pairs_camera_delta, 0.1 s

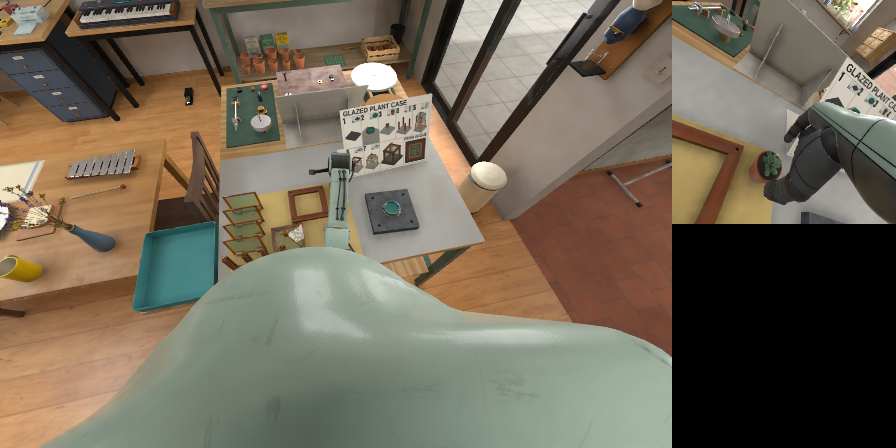R -1 -198 1033, 0 45 89, 3 -89 45, 50, tips 19 9 149, 20 103 150, 8 53 90, -14 48 80. Camera 934, 0 -46 -89

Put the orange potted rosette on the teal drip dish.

position x=+0 y=+2 z=+4 rotation rx=+0.1 ry=-0.1 rz=+0.1 grip=+1 thumb thumb_x=+0 thumb_y=-1 thumb_z=+0 index index_x=+0 index_y=+0 index_z=+0 middle middle_x=+0 middle_y=+0 middle_z=+0 ring ring_x=+0 ring_y=+0 ring_z=+0
